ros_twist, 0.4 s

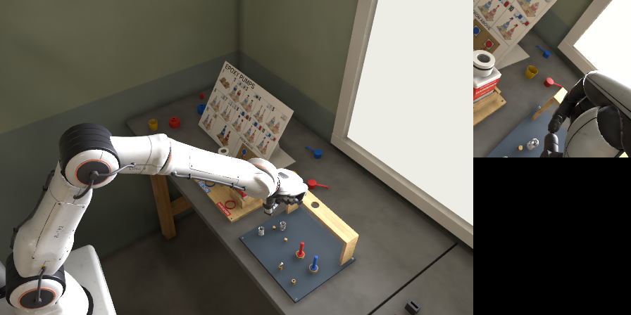R 730 33 953, 3 2 -100, 92 40 3, 0, tips 24 52 154, 26 77 156, 9 64 89, -14 61 79, -31 59 72. Base. Camera 241 -658 1942, 33 65 -68, 89 -46 -1

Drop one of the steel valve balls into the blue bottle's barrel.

twist: {linear: {x: 0.017, y: 0.193, z: 0.057}, angular: {x: 0.00, y: 0.01, z: -0.28}}
gripper: {position: 0.000}
thumb: {thumb_x: 0.000, thumb_y: 0.000, thumb_z: 0.000}
index: {index_x: 0.000, index_y: 0.000, index_z: 0.000}
middle: {middle_x: 0.000, middle_y: 0.000, middle_z: 0.000}
ring: {ring_x: 0.000, ring_y: 0.000, ring_z: 0.000}
little: {little_x: 0.000, little_y: 0.000, little_z: 0.000}
cmd_vel: {linear: {x: 0.000, y: 0.000}, angular: {z: 0.000}}
